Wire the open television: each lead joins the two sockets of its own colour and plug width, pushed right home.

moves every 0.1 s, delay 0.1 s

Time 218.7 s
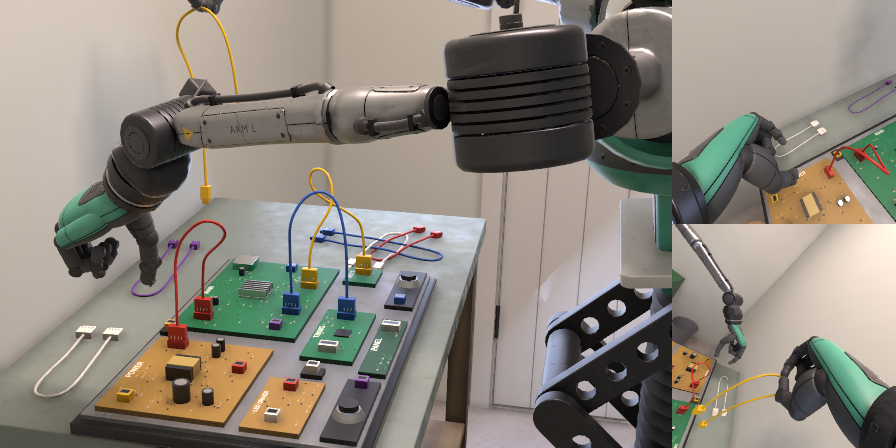C520 R459544534466588466461454421000t517539607i519552608m506545563r490543556l478542551e549538615 L447605483511593536595500470026t515481624i515424625m506457574r490460566l478461559e533543409

R485501442e476492460 L500506500500498500500
R486503445500499500500e480494459 L501507500500497500500
R488508449 L501506500
R490513456 L500505500500498500500
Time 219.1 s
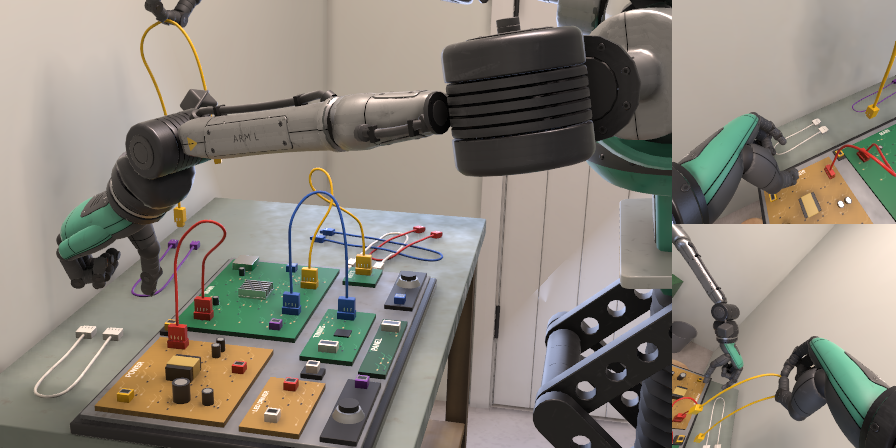C520 R453545510467588466462454420000t517539607i519552608m506545563r490543556l478542551e540535598 L447608483510593536596500473026t515481624i515424625m506457574r490460566l478461559e533543409

R491519464499500501500 L500506500500498500500
R492520472499499501500 L500505500500498500500
R494520479 L500504501500498500500
R497521487 L500503501
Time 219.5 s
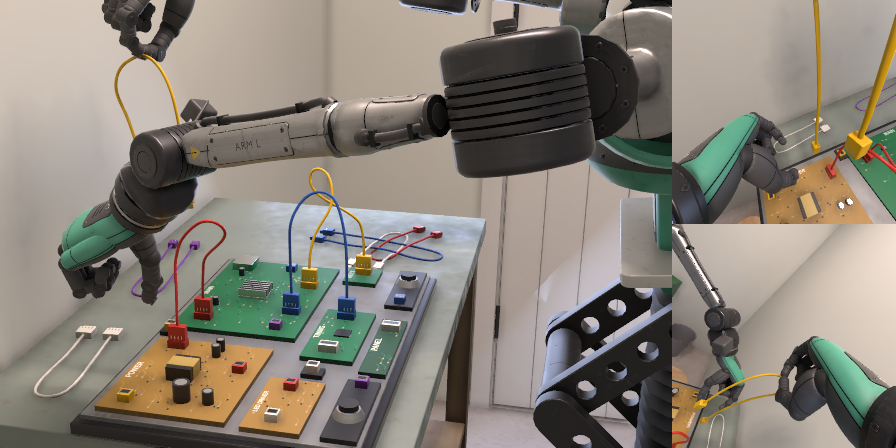C520 R450554497467587465463453420000t517539607i519552608m506545563r490543556l478542551e536539587 L447610483509593536597500476026t515481624i515424625m506457574r490460566l478461559e532544409

R498520493 L501502500500499500500
R499516497e499505499 L501502500
R500511499
R501506501
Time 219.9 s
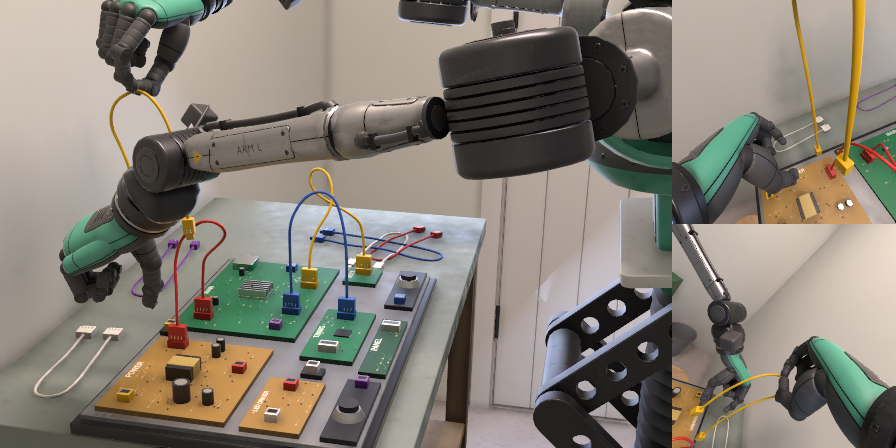C520 R449561495466587465463453420000t517539607i519552608m506545563r490543556l478542551e535542586 L447611483509593536597500477026t515481624i515424625m506457574r490460566l478461559e532544409

hold
hold
R500499500
hold
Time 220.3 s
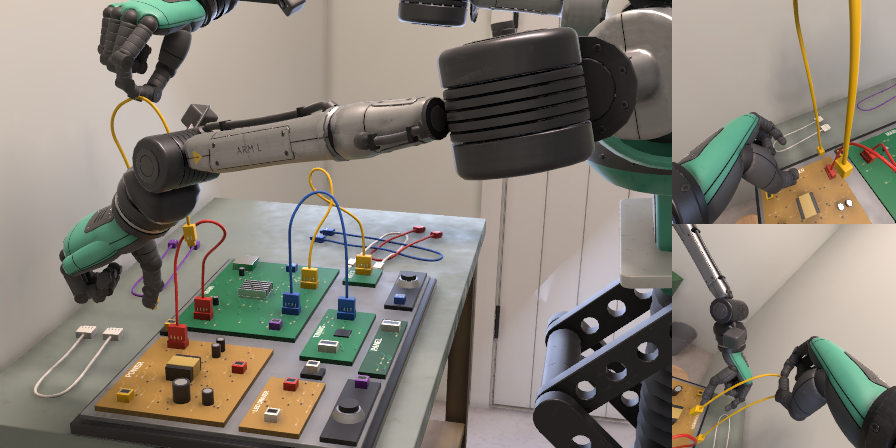C520 R449561495466587465463453420000t517539607i519552608m506545563r490543556l478542551e535543586 L447611483509593536597500477026t515481624i515424625m506457574r490460566l478461559e532544409

hold
hold
hold
hold
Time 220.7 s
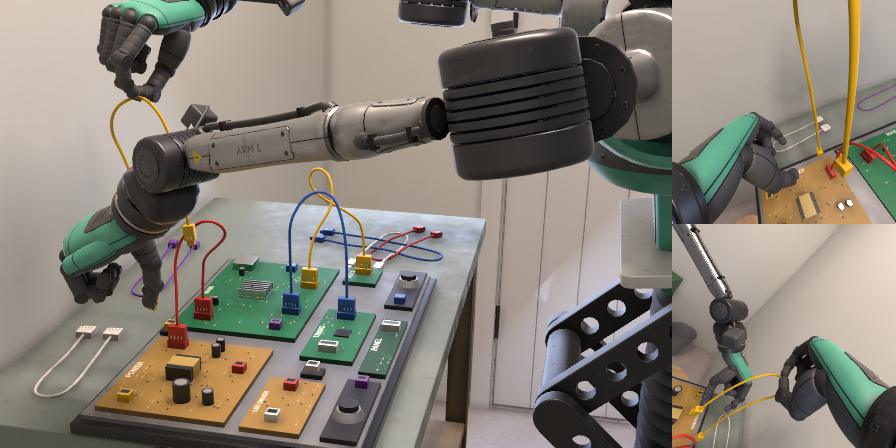C520 R449561495466587465463453420000t517539607i519552608m506545563r490543556l478542551e535543586 L447611483509593536597500477026t515481624i515424625m506457574r490460566l478461559e532544409

hold
hold
hold
hold
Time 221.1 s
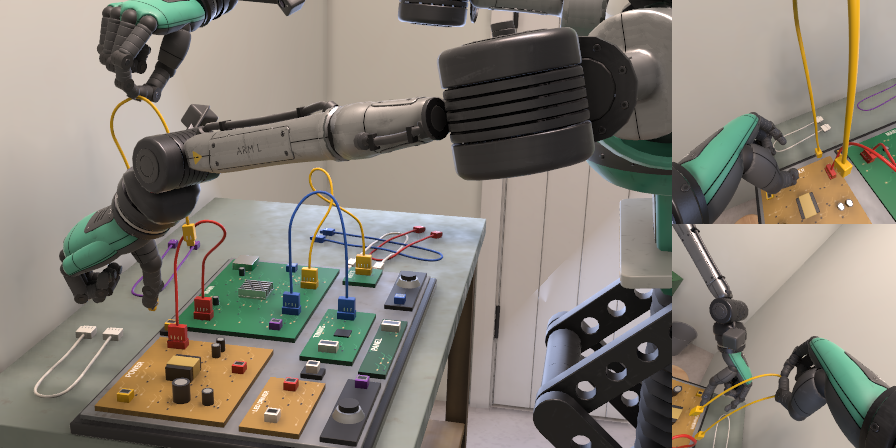C520 R449561495466587465463453420000t517539607i519552608m506545563r490543556l478542551e535543586 L447611483509593536597500477026t515481624i515424625m506457574r490460566l478461559e532544409

L505508514500499500500t500497500i500502500
Ri502492495 L510515528499499500500t500494500i500505500
Rt501508496 L510514531498499500500t500495500
L507507524t500496500i500505500
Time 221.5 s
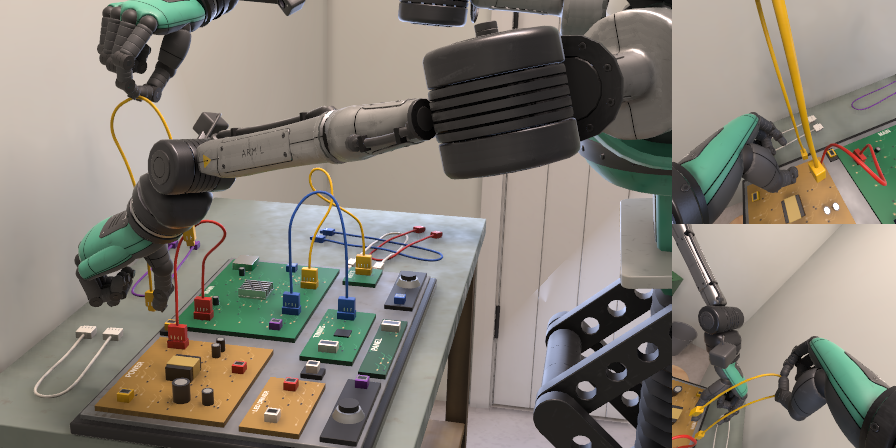C520 R449561495466587465463453420000t519539607i521552608m506545563r490543556l478542551e535543586 L450616491509593535597499478019t515477624i515428625m506457574r490460566l478461559e528544412

L504503513499499500500t500497500i500505500
L502501505t500497500
Lt500497500i500505500
Lt500496500i500505500
